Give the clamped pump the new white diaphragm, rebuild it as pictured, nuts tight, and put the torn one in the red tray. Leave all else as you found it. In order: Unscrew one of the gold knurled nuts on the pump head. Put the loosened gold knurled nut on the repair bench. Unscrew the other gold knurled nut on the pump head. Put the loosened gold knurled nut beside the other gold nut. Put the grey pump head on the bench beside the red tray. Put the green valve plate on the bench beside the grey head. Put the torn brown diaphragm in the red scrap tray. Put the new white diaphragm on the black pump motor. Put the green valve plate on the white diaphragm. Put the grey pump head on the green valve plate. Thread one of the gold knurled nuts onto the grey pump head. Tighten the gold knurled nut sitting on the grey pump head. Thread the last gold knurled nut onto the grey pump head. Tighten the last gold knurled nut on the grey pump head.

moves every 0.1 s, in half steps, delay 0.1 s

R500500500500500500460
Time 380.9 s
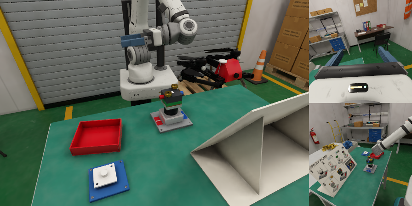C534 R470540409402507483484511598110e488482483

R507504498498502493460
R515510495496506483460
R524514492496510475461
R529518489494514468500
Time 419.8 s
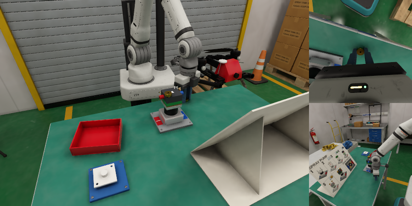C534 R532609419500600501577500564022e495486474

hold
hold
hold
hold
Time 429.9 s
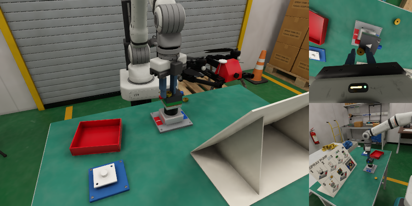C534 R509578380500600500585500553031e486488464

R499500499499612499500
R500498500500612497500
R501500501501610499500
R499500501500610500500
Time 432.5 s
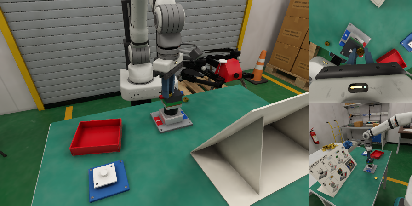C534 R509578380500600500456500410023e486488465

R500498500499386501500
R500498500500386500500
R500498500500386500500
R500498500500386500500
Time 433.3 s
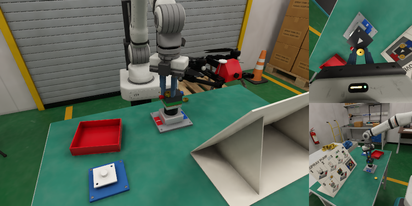C534 R509578380500600500594500466023e486487465

R500498500500386503500
R500498500499386501500
R500498500500388500500
R500498500501388501500
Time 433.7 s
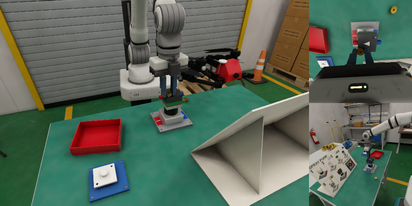C534 R509578380500600500583500556023e486488465

R500498500499386501500
R500498500499386501500
R499498501499386501500
R499498501500386503504
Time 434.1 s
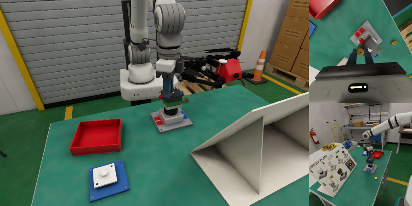C534 R509578380500600500514500599022e486488465

R499498501500386503500
R499498501499386501500
R500498500500386500500
R500498500499386501500
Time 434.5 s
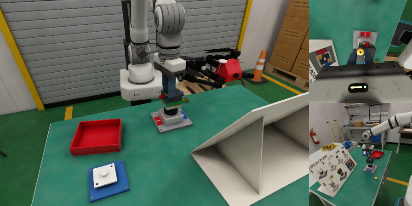C534 R509578380500600500445500583022e486487465

R500498500499386501500
R500498500499386501500
R500498500500396500510
R500498500500442500509
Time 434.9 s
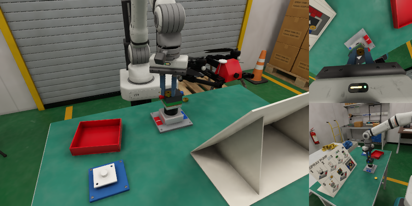C534 R509578380501600500400501507024e486487465

R500500500499496501500
R500500500500550500500
R500500500500590500500
R500500500500608500500
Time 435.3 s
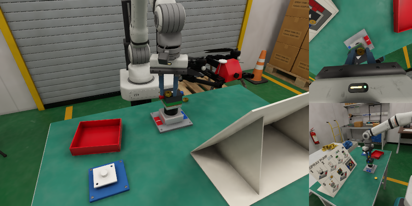C534 R509578380500600500406500533031e486487465

R500500500500612500500
R499500501501612499500
R499500501500610497500
R500500500500610500500
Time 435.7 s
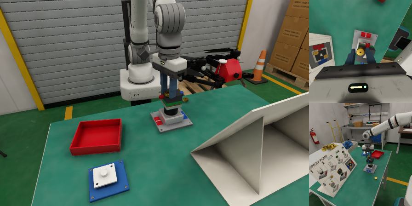C534 R509578380500600500451500587031e486488465

R500498500500610500500
R500500500500612500500
R500500500500612500500
R500500500500610500500
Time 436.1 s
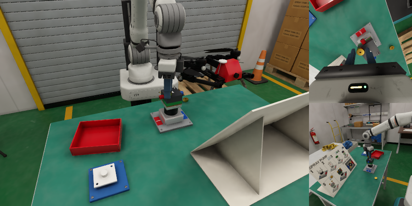C534 R509578380500600500539500592031e486488465

R500500500500610497500
R499500501500610497500
R500498500500612500500
R500500500500612500500
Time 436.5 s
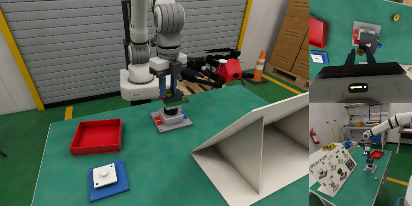C534 R509578380500600500594500535031e486488465

R500500500499610499500
R500500500499610499500
R500498500501610499500
R500500500501610499500
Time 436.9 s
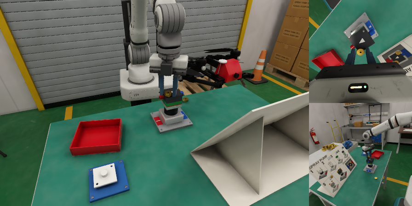C534 R509578380500600500590500456031e486488465

R500500500499612499500
R501500501499612499500
R501498501500610500500
R500500500501610499500
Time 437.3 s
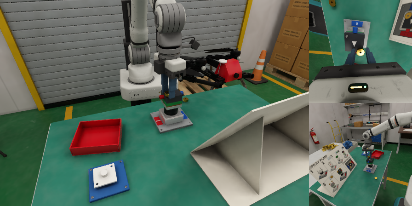C534 R509578380500600500529500404031e486487465

R500500500500610497500
R497500500499612499500
R499498501500612500500
R500500500500610500500
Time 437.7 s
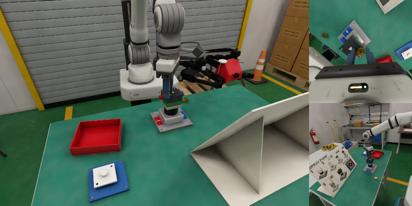C534 R509578380500600500450500413031e486487465

R501500499500604500487
R500500500500574500500
R500500500500538500500
R500500500500514500500
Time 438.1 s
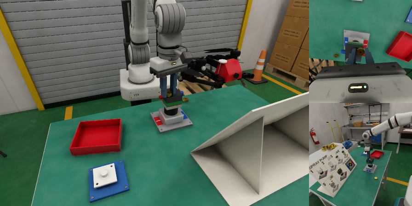C534 R509578380500600500412500452024e486488464

hold
hold
R500500500500500500493
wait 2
R500500500500452500500
R500500500500406500500
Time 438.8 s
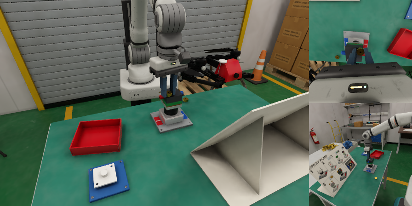C534 R509578380500600500413500451023e486488464

R500500500500388500500
R500500500500388500500
R500500500500386500500
R500500500499386501500
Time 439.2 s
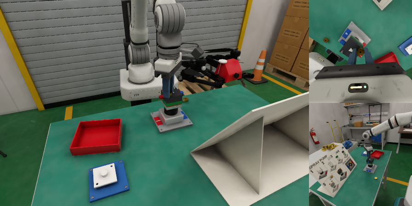C534 R509578380500600500476500403023e486488465

R500500500499386501500
R500500500499386501500
R500500500501388501500
R500498500501388501500
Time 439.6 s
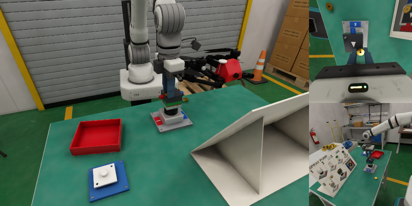C534 R509578380500600500547499412022e486487465

R500498500500386503500
R500498500499386501500
R500498500499386501500
R500498500501386501500
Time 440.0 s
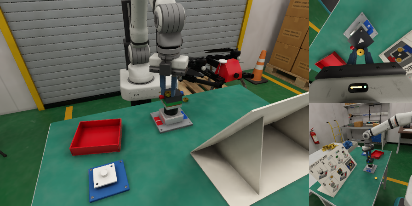C534 R509578380500600500599500486022e486487465

R500498500500386503500
R500498500499386501500
R500498500499386501500
R500498500499386501500
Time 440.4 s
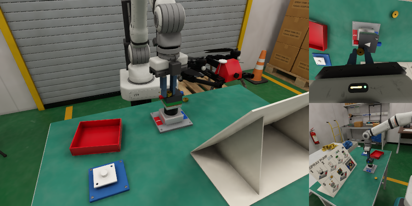C534 R509578380500600500577500564022e486487465

R500498500499386501500
R500498500499386501500
R500498500499386501500
R500498500499386501500
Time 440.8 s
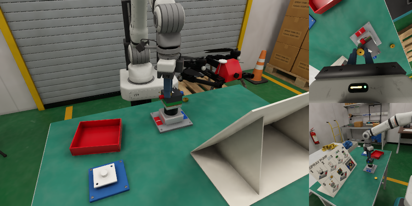C534 R509578380501600500504500600022e486488464

R500498500499388501500
R500498500499388501500
R500498500499386501500
R500498500499386501500
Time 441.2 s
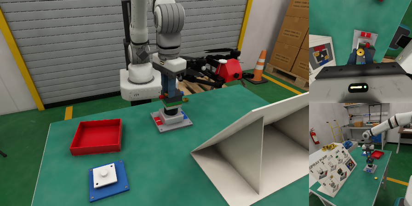C534 R509578380500600501429500570022e486488464

R500498500499386501500
R500498500499396501510
R500498500499440501509
R500498500500494500500
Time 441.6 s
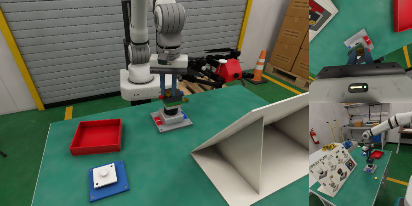C534 R509577380500600500400500501028e486488465

R499500501500552500500
R499500501500592500500
R501500501499608499500
R500500500499610499500
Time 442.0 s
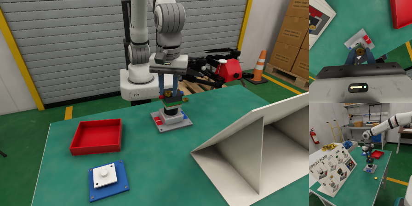C534 R509577380500600500410500543031e486487465

R500500500500610500500
R500500500501612499500
R500500500501612499500
R499500501500610500500
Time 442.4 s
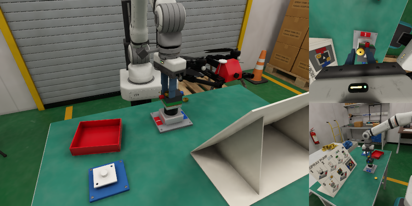C534 R509577380500600500469500595031e486488465

R500500500500610500500
R500500500499610499500
R500500500499612499500
R500498500500612500500
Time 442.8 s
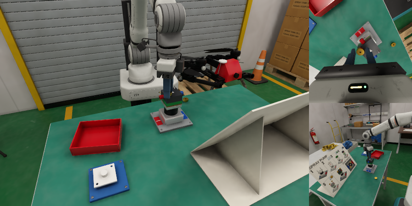C534 R509578380500600500539500592031e486487465

R500498500501610499500
R500500500501610499500
R499500501499610499500
R500500500499610499500
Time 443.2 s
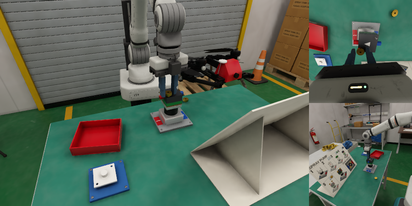C534 R509577380500600500597500525031e486487465

R500500500501612499500
R500500500501612499500
R500500500500610500500
R501498501499610499500
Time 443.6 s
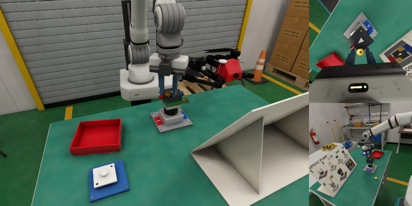C534 R509578380500600500589500455031e486488465

R500500500499610499500
R500500500500612500500
R500500500501612499500
R500500500499610499500
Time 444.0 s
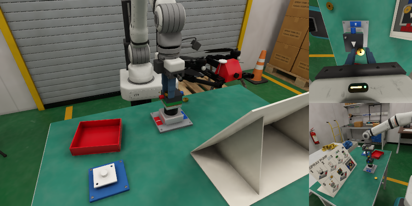C534 R509578380500600500519500402031e486488465

R499500501499610499500
R500498500500610500500
R500500500501612499500
R500500500499606499487
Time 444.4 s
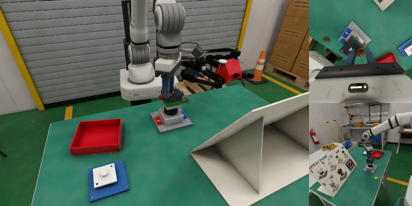C534 R509577380500600500442500419031e486488465

R500500500499574499500
R500498500500538500500
R500500500
hold
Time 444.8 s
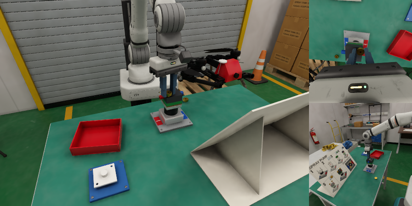C534 R509578380500600500412500453024e486487465

R500500500500500500500
R500500500500500500492
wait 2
R500500500500454500500
R500500500500408500500
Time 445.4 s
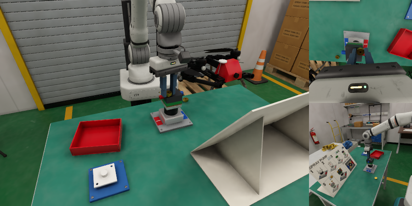C534 R509578380500600500418500443023e486487465

R500500500500388500500
R500500500499386501500
R500500500499386501500
R500500500500386503500
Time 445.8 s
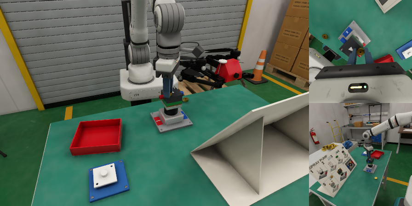C534 R509577380500600500476500403023e486487465

R500500500500386503500
R500500500500386500500
R501500501500386500500
R501500501500388500500
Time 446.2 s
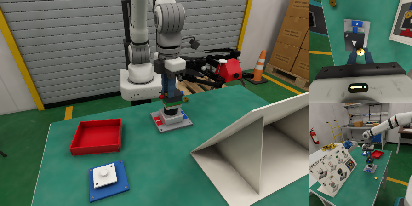C534 R509577380500600500565500424023e486487465

R501500501499388501500
R500500500499386501504
R500498500501386501500
R500498500501386501500
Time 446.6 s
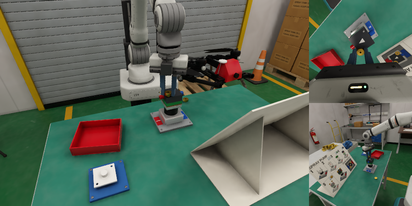C534 R509577380500600500599500486022e486487465

R500498500499386501500
R500500500499386501500
R500498500499386501500
R500498500500386503500
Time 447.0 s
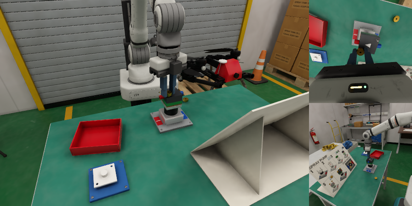C534 R509577380501600500570500572022e486487465

R500498500500386503500
R500498500499386501500
R500498500499388501500
R501498501499388501500
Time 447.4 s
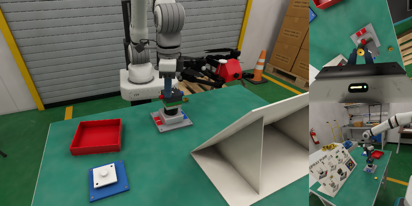C534 R509577380500600500504500600022e486487465

R501498501499386501500
R501498501499386501500
R501498501500386500500
R501498501500386500500
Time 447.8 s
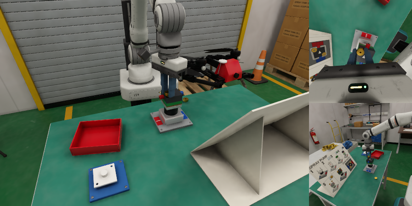C534 R509577380500600500429500570022e486487465

R501498501500386500500
R501498501500396500510
R500498503499440501509
R500498503500496500500
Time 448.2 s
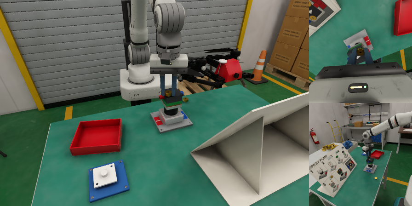C534 R509577380500600500400500499031e486487465

R500500500500552500500
R499502499500590500500
R500500500500608500500
R500500500501612499500
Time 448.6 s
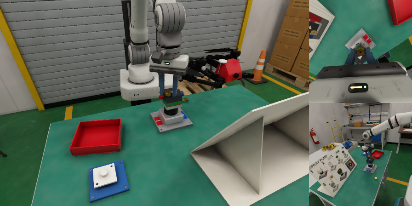C534 R509577380500600500415500552031e486487465

R500500500501610499500
R500500500500610500500
R500498500500612500500
R500500500499612499500
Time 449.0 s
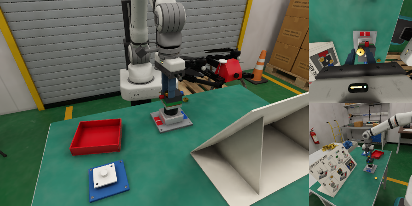C534 R509577380500600500479500598031e486488465

R500500500499610499500
R499500501500610500500
R500500500501610499500
R500500500501612499500
